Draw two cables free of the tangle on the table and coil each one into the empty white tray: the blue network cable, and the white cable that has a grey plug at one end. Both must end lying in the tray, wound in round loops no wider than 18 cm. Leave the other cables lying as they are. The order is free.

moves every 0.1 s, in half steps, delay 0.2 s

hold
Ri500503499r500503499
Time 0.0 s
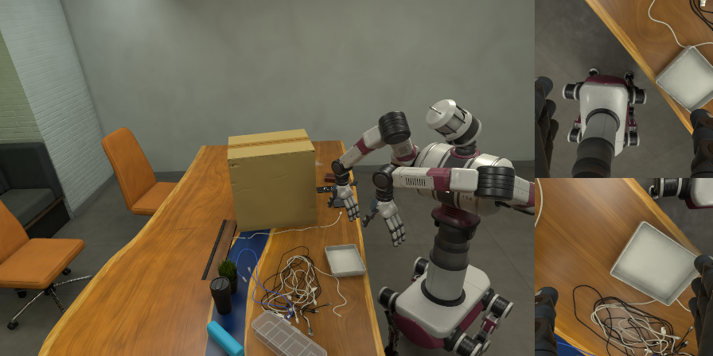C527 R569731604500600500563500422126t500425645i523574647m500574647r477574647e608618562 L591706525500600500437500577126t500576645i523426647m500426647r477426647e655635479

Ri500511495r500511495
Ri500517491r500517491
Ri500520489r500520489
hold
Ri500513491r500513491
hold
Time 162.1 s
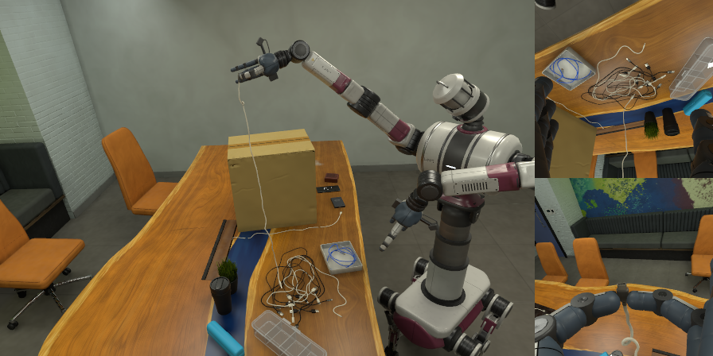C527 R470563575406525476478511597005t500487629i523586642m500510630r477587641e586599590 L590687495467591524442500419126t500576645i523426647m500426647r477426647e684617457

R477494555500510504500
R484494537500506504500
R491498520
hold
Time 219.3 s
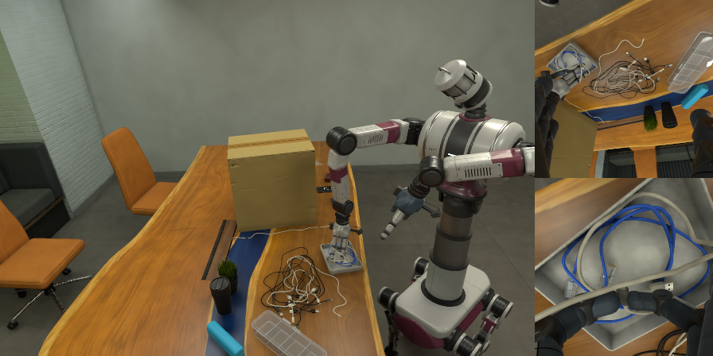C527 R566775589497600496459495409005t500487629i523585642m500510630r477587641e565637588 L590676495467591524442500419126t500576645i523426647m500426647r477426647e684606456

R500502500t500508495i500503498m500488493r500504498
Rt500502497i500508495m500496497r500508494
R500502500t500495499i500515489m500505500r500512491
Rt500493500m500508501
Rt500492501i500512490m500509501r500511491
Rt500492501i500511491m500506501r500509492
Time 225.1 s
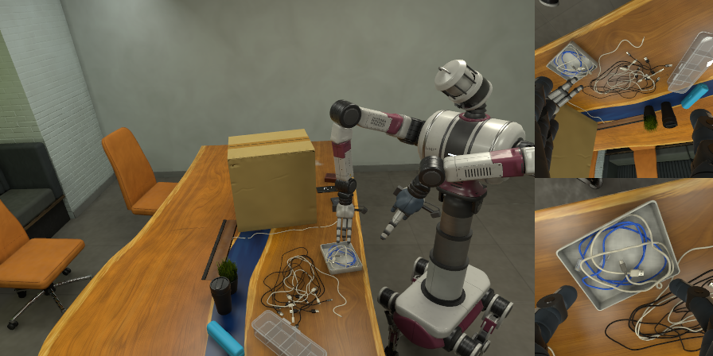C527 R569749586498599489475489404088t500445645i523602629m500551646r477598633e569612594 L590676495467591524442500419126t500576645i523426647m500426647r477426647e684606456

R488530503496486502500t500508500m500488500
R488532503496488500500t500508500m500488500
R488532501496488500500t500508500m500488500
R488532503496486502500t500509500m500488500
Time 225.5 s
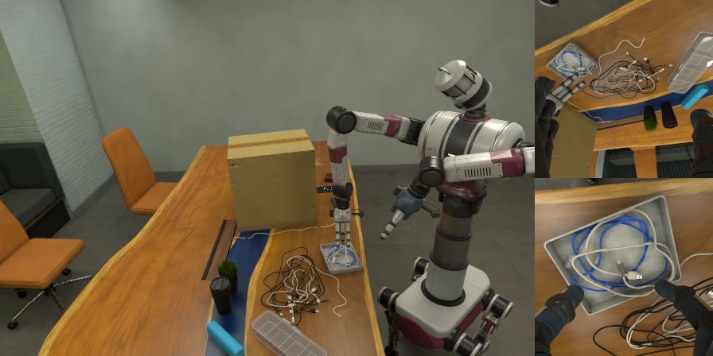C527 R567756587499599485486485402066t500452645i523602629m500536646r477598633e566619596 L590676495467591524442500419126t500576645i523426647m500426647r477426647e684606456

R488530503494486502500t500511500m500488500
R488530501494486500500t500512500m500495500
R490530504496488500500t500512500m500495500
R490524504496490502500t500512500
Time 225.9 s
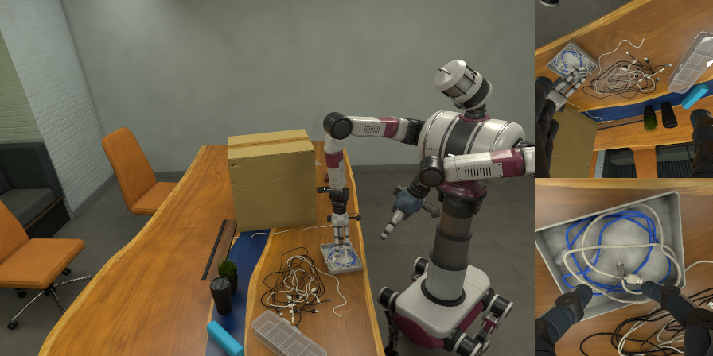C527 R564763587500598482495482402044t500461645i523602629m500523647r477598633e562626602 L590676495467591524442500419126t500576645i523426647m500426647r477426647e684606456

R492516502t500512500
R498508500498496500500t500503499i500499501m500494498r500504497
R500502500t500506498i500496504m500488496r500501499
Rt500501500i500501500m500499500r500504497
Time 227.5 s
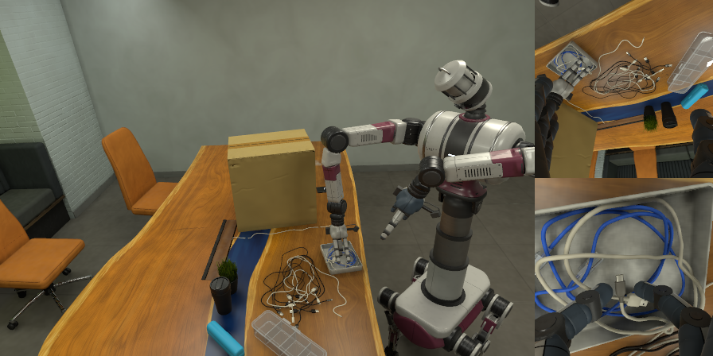C527 R563778585501598480504480402019t500480645i523599632m500518646r477600632e560642603 L590676495467591524442500419126t500576645i523426647m500426647r477426647e684606456

hold
hold
Rt500504500i500504497m500495500r500503497
hold
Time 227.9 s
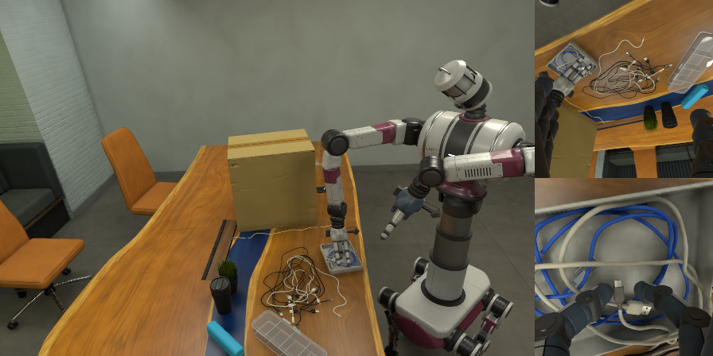C527 R563781584501598480504480402019t500480645i523599632m500518646r477600632e560644602 L590676495467591524442500419126t500576645i523426647m500426647r477426647e684606456

Rt500504500
Rt500504500m500495500
Rt500504500m500495500r500503497
Rt500504500
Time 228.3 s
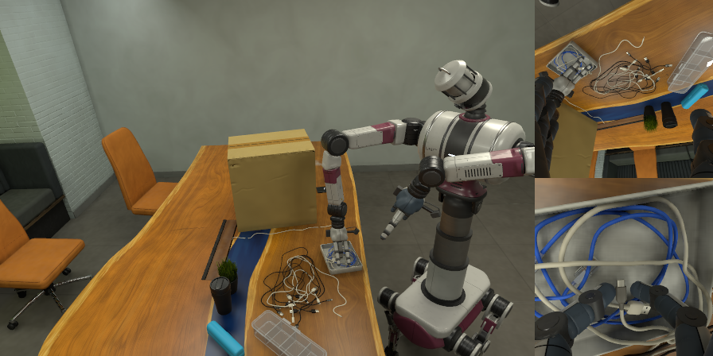C527 R563781584501598480504480402012t500483645i523602630m500513646r477600632e560644602 L590676495467591524442500419126t500576645i523426647m500426647r477426647e684606456

Rt500499500m500499500
Rt500504498i500498501m500492496r500502498
Rt500506498i500496503m500491496r500500499
Rt500507498i500494505m500490496r500499501
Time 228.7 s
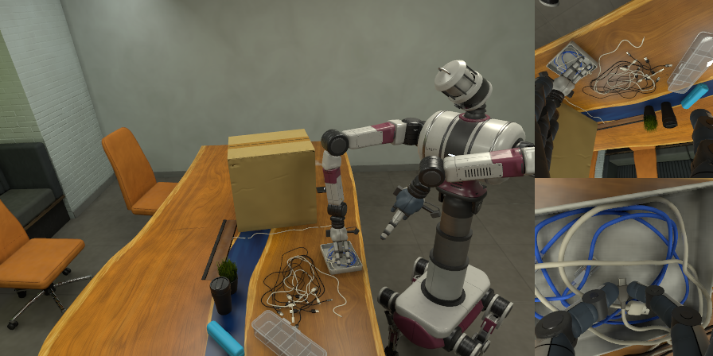C527 R563781584501598480504480402007t500486645i523602629m500511647r477599632e560644602 L590676495467591524442500419126t500576645i523426647m500426647r477426647e684606456

Rt500506498i500494505m500492497r500498502
Rt500505498i500494505m500493497r500498502
Rt500506498i500494505m500492497r500497502
Rt500502501i500507494m500500502r500507494
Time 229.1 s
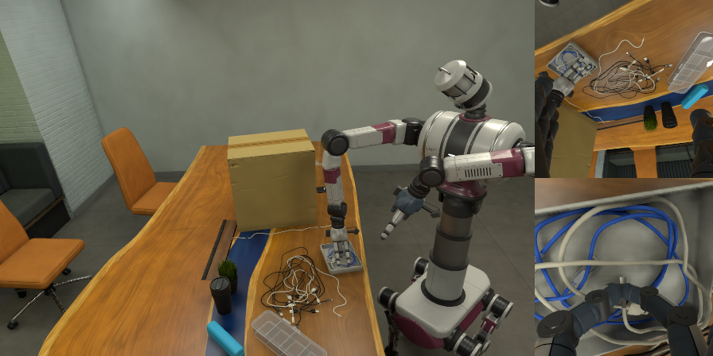C527 R563781584501598480504480402000t500490644i523597633m500504644r477596635e560644602 L590676495467591524442500419126t500576645i523426647m500426647r477426647e684606456

hold
Rt500503501m500499502
Rt500504500m500496500
Rt500505500m500495500
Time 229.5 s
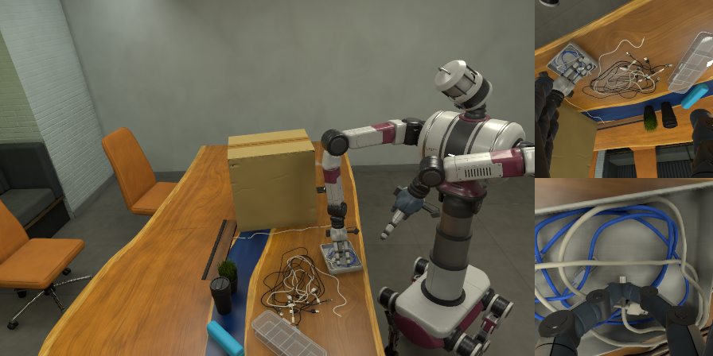C527 R563781584501598480504480402000t500490645i523598633m500505646r477598633e560644602 L590676495467591524442500419126t500576645i523426647m500426647r477426647e684606456

Rt500503499m500495498
Rt500507497i500496503m500492496r500498502
Rt500505497m500494496r500497502
R500500498506500502500t500501498i500498502m500500498r500498502
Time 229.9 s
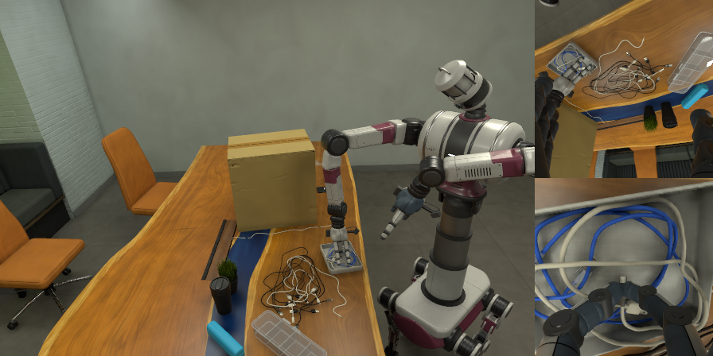C527 R563781584501598480504480402000t500491646i523602629m500505648r477603629e560644602 L590676495467591524442500419126t500576645i523426647m500426647r477426647e684606456

R500500496510500502500t500493499i500502499m500508499r500501499
Rt500489500i500503498m500513500
R498500500i500502498
Rr500502498
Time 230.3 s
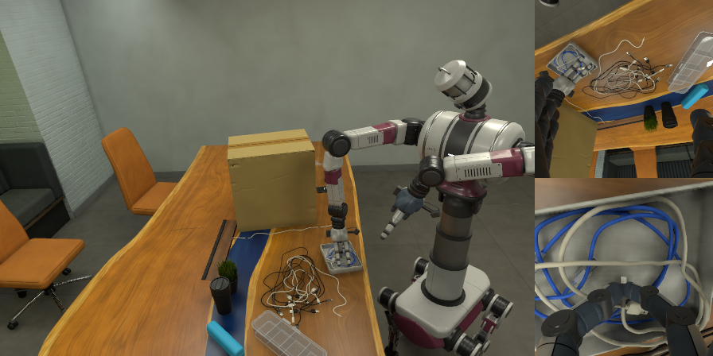C527 R563781584500598482504482402000t500491645i523600631m500506646r477600631e561644597 L590676495467591524442500419126t500576645i523426647m500426647r477426647e684606456

Ri500501499m500504500
Ri500504496
Ri500504496
hold
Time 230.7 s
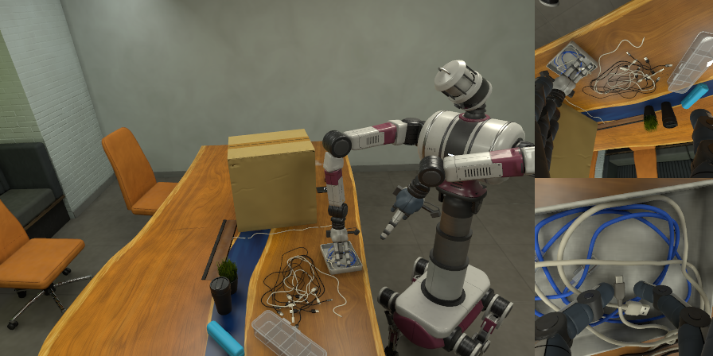C527 R563781584500599484504484401018t500481645i523599632m500517647r477601631e562644596 L590676495467591524442500419126t500576645i523426647m500426647r477426647e684606456

Ri500502498
R502504500502500500500
R504506500t500506500i500503497m500496500r500502498
R504506500
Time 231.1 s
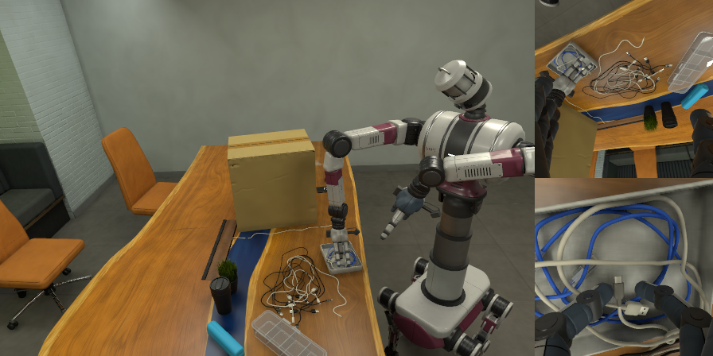C527 R563781584500599484504484401020t500480645i523599632m500518646r477601631e562644596 L590676495467591524442500419126t500576645i523426647m500426647r477426647e684606456

Rm500496500
Rt500506500m500495500
Rt500506500m500495500
Rt500506500
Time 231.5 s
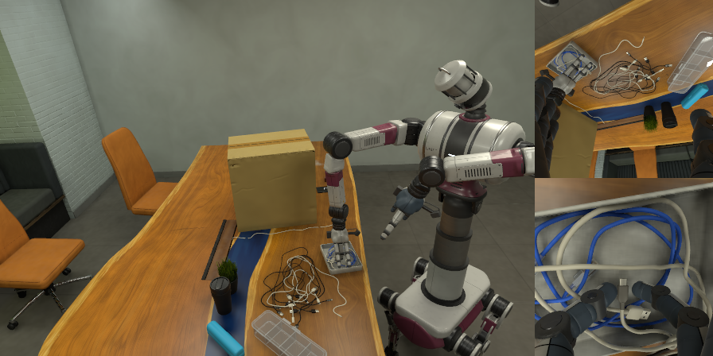C527 R564782584500599485504485401012t500485645i523599633m500515646r477600631e562644595 L590676495467591524442500419126t500576645i523426647m500426647r477426647e684606456

Rt500502499m500497499
Rt500504497i500502498m500492496r500501499
Rt500506496i500498501m500487494r500497503
Ri500495504m500488495r500494505
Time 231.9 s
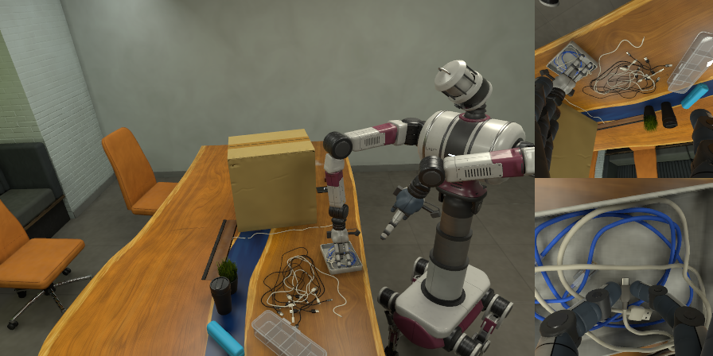C527 R564782584500599485504485401007t500488646i523599633m500514647r477600631e562644595 L590676495467591524442500419126t500576645i523426647m500426647r477426647e684606456

Rt500506498i500495504m500493497r500493506
R500500500t500503499m500498499
Rt500501500m500500501
Ri500502499m500500501r500499500
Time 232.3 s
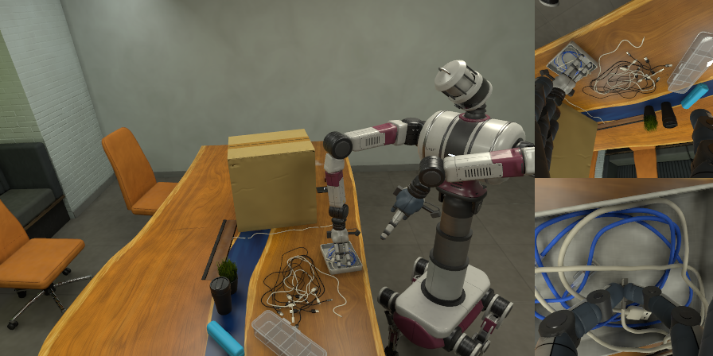C527 R564782584500599485504485401000t500491643i523592638m500506644r477595635e562644595 L590676495467591524442500419126t500576645i523426647m500426647r477426647e684606456

Ri500503498r500501499
Rr500501499
Rt500501500i500503498r500498501
R500500500
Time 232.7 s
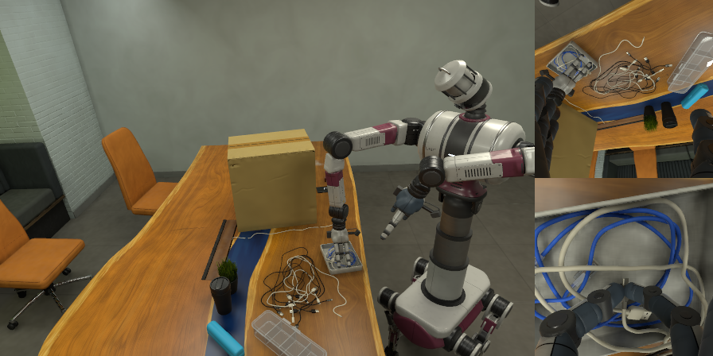C527 R564781584500599485504485401000t500491643i523592638m500508645r477592638e562644595 L590676495467591524442500419126t500576645i523426647m500426647r477426647e684606456

R500498500498504498500
R502494498494508498500i500501499
R506494498492516500500t500502500m500498499
R512496495492522500500
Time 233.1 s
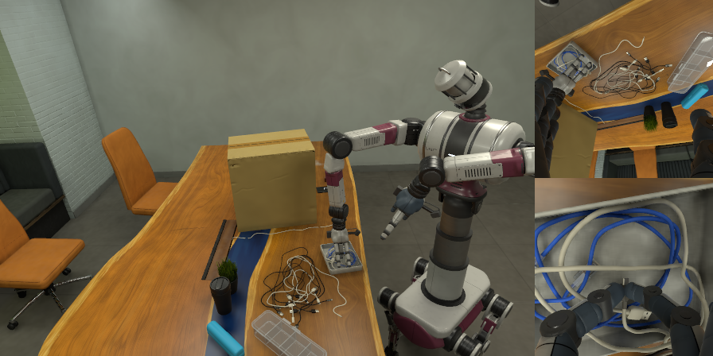C527 R564781584501599484503484401000t500491644i523594636m500508645r477590639e562644596 L590676495467591524442500419126t500576645i523426647m500426647r477426647e684606456

R516500493494526500500t500503501i500509492m500498501r500513490
R518502493496526502500
R520502491498518502500
R521502489498508500500t500501499m500498499
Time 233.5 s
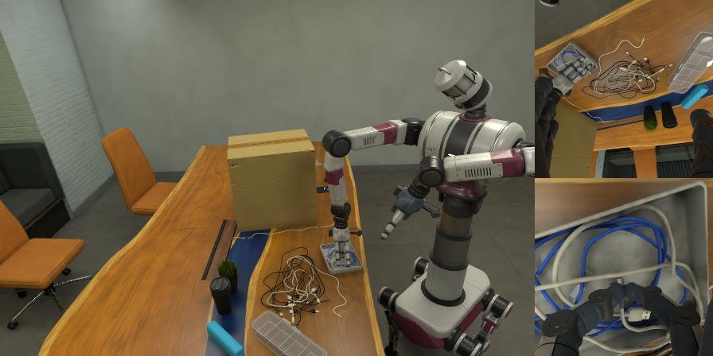C527 R566780583498598479488479403000t500492644i523593637m500508645r477591638e561644597 L590676495467591524442500419126t500576645i523426647m500426647r477426647e684606456

R519500489t500505498i500504496m500493497r500499501
R512500493500502500500t500508496i500501500m500488494r500494505
Ri500497503m500488495
Ri500495504r500494505
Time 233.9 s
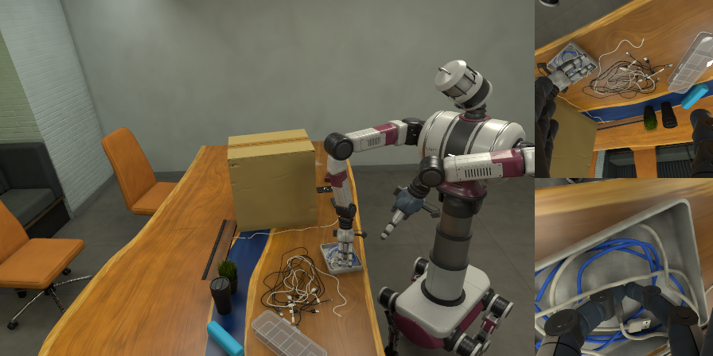C527 R570781581496597478480478405000t500493645i523597634m500507646r477602629e563645592 L590676495467591524442500419126t500576645i523426647m500426647r477426647e684606456

Ri500494505r500494505
Ri500494504r500493505
R502500498r500493505
R506500496i500497502r500493504
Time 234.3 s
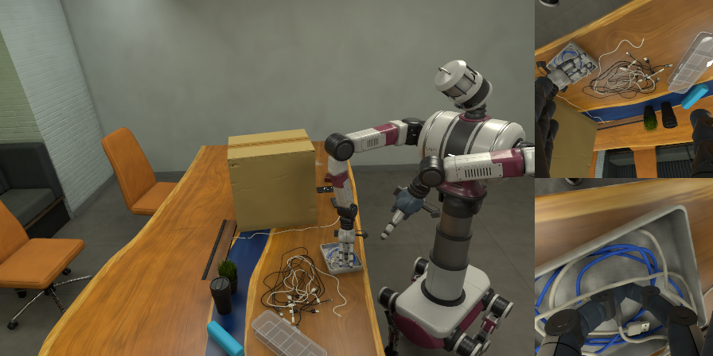C527 R571781580495597478479478405000t500494645i523593637m500507646r477595635e563645591 L590676495467591524442500419126t500576645i523426647m500426647r477426647e684606456

R512500495500502500500i500495503r500493504
R514498493i500495503r500494504
R514496491i500497502r500494503
R514496491i500497501
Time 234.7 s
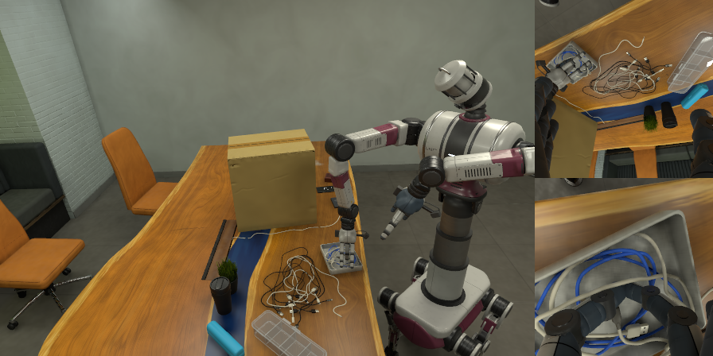C527 R572781580495597478479478405000t500494645i523588640m500507646r477587641e564645590 L590676495467591524442500419126t500576645i523426647m500426647r477426647e684606456

R514498491i500498501r500498501
R514498493r500497501
R512496493i500497501r500497501
R510496494r500497501
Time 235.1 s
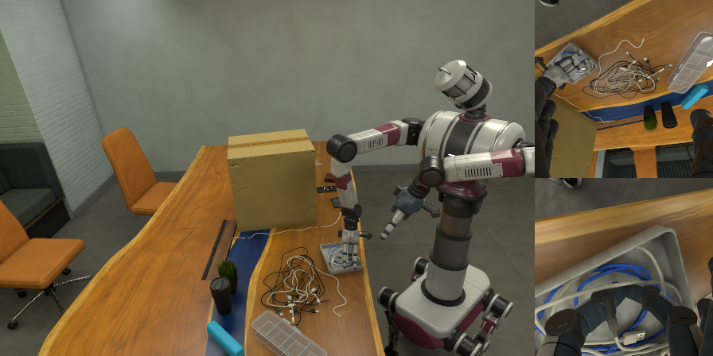C527 R575780578495597478478478405000t500494645i523584643m500507646r477581644e565645586 L590676495467591524442500419126t500576645i523426647m500426647r477426647e684606456

R506498496r500498501
Ri500497501
Ri500497501
hold
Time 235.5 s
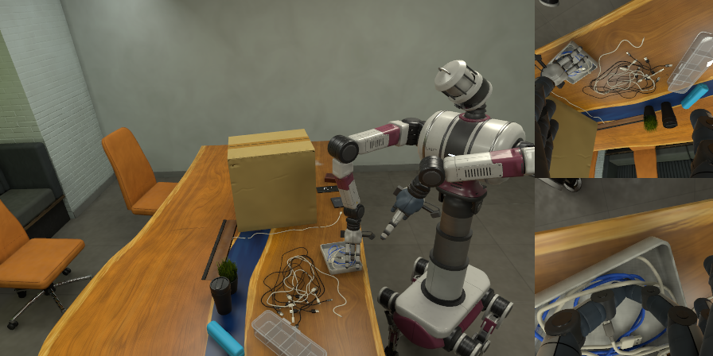C527 R577779577495597478478478405000t500494645i523580644m500507646r477578645e566645584 L590676495467591524442500419126t500576645i523426647m500426647r477426647e684606456

hold
R496500502
R492498504500498500500
R486496503
R482494505500496500500
